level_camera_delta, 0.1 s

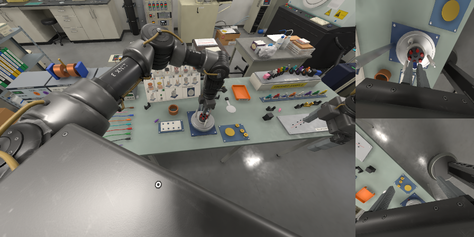R 460 366 191, 0 100 0, -41 0 -91, 110. L 152 542 428, -1 100 0, 12 0 -99, 11. Base. Camera 1547, 0 82 57, 100 0 0

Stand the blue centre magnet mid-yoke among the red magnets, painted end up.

R499499500 L509516500501499500497 B500500500
